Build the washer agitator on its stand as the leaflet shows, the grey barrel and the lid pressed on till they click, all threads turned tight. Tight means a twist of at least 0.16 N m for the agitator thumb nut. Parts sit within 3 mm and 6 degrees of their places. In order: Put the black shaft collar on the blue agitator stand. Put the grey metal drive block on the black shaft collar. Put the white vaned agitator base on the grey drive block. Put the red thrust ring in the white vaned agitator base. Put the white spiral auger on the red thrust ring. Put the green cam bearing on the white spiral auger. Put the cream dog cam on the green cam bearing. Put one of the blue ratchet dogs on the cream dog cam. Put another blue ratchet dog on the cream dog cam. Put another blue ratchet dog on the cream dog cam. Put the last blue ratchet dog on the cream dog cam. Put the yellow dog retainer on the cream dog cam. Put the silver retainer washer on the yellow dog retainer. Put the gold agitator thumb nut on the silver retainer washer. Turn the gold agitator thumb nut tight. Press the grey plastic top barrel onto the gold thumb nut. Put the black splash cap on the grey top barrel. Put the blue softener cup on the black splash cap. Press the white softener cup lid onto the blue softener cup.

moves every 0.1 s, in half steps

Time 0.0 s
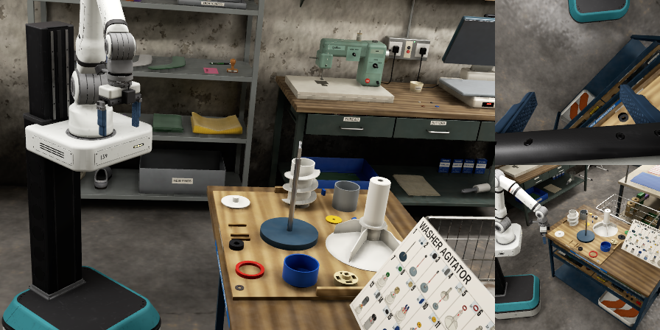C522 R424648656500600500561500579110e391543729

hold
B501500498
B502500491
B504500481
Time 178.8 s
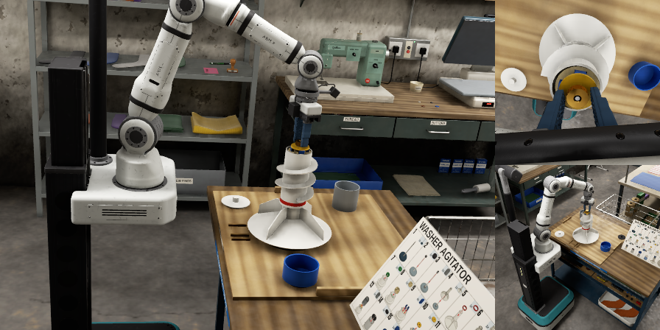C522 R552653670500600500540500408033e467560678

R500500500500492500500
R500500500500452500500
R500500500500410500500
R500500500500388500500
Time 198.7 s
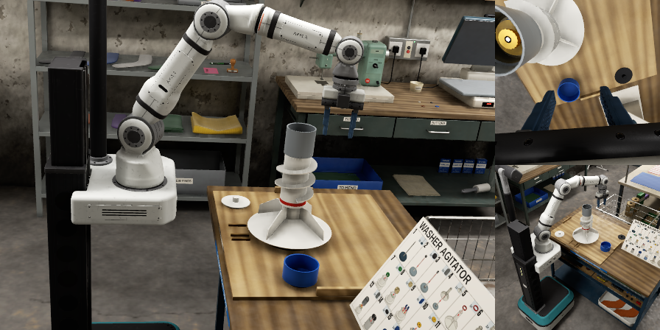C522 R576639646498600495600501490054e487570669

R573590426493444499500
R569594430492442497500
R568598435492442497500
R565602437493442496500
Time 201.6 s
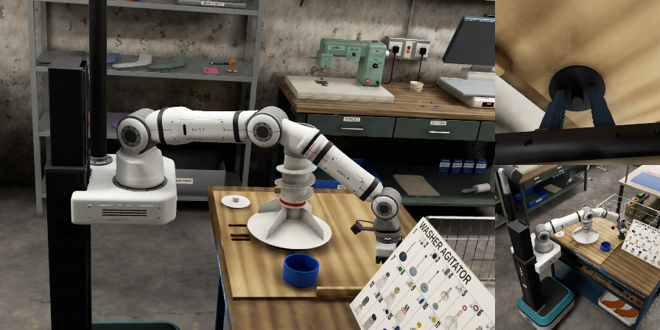C522 R618726608519598492540500592030e527633645

hold
hold
R500500500
hold
R500498500
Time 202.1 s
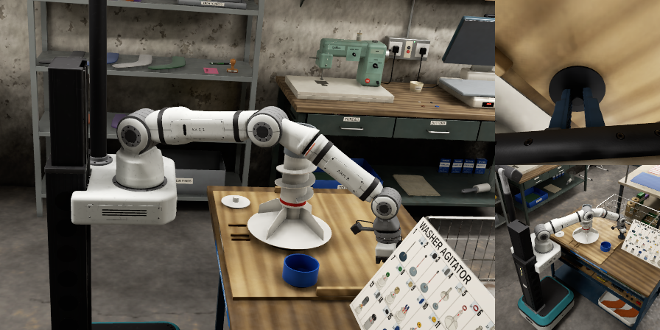C522 R617726608519598492540499592014e527633645

R500490500
R500476500
R497436503500498500500
R493398507
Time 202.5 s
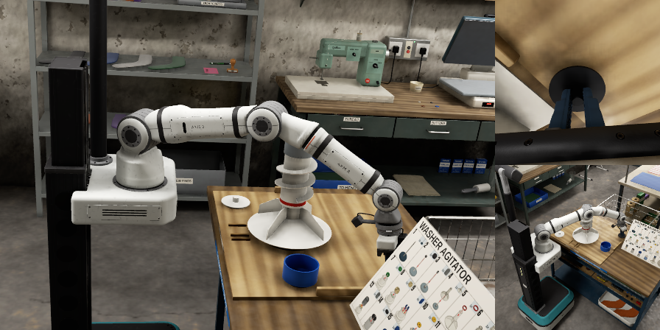C522 R617718608519598492540500592014e526629645

R487372513500496500500
R477368520500494503500
R470370527500492503500
R465372533500492500500
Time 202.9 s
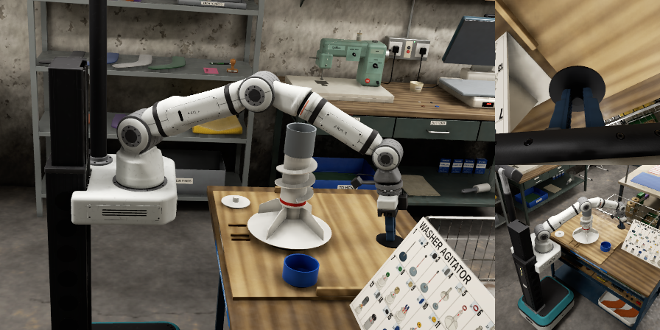C522 R612691613519598493535500594014e519610649

R458376540500494500500
R452380545500494500500
R447386551501492501500
R442390555501490501500
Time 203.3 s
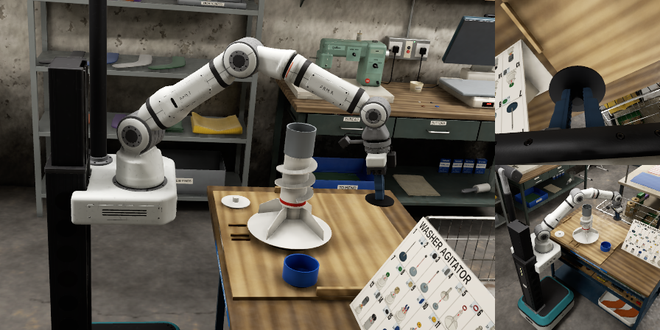C522 R602666622520598494531500595014e507589655

R438396560500490500500
R431400564500492500500
R427406568501492501500
R424414574501492501500
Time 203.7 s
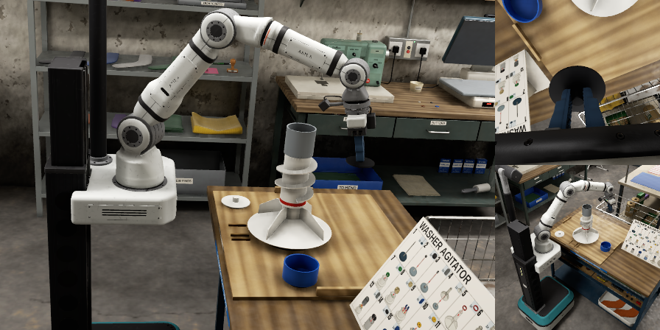C522 R588646636520598495525499597014e491573664

R421422577500492503500
R417430581499492501500
R411440584500492500500
R407452588501492501500
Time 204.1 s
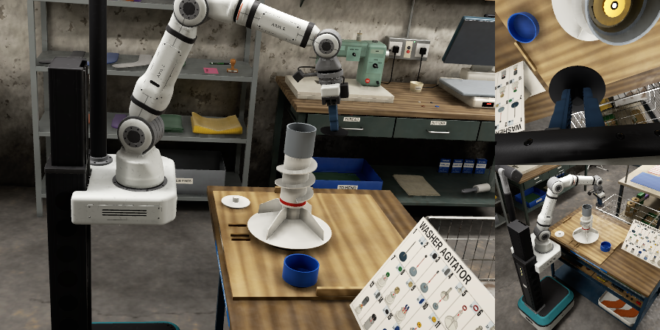C522 R570632653521598496519500598014e471562673

R406472590501494501500
R410494585501496501500
R432516565501496501500
R458528540
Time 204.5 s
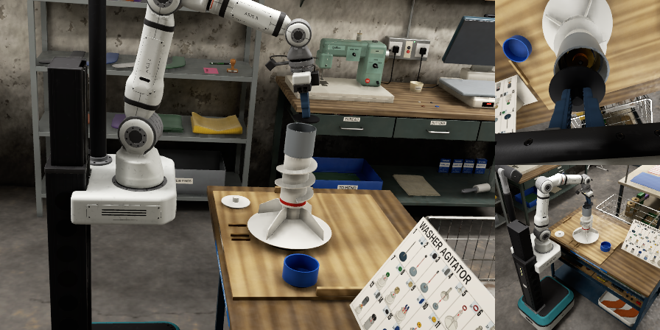C522 R553632668520598497516500599014e452556679

R485526518
R496516507
R499508501
R500508500
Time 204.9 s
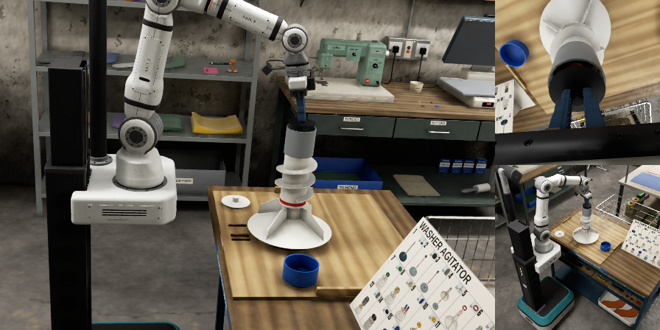C522 R552635670520598497516500599014e450556680

hold
hold
hold
R500502500
R500508500
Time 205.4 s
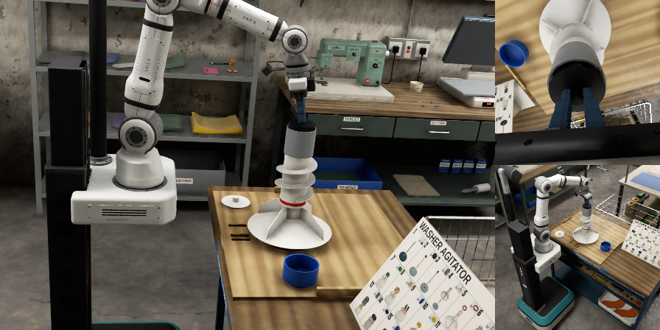C522 R552636670520598497516500599014e450556680

R500514500
R500520500
R500524500
R500528500
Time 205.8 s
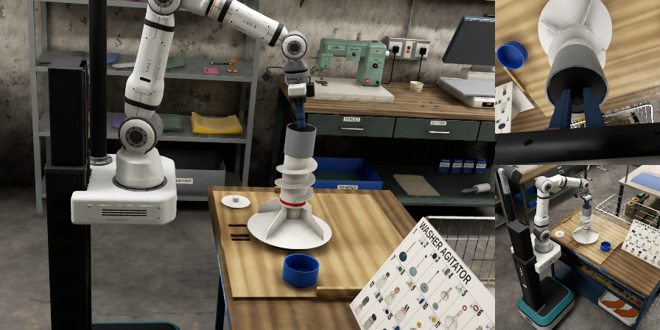C522 R552640670520598497516500599014e451556679

R500528500
R500528500
R500522500
R499516499
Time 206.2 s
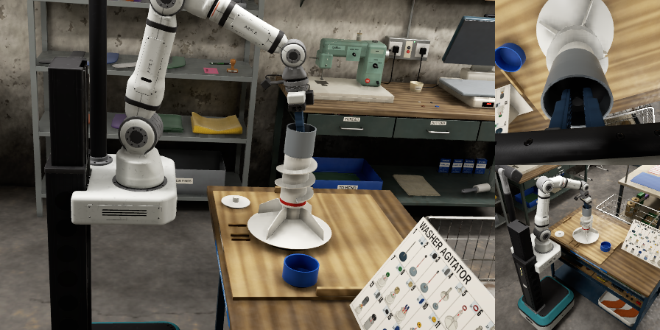C522 R552646670520598497516500599014e453557679

R499510499
R500506500
hold
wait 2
R500500500500500500510
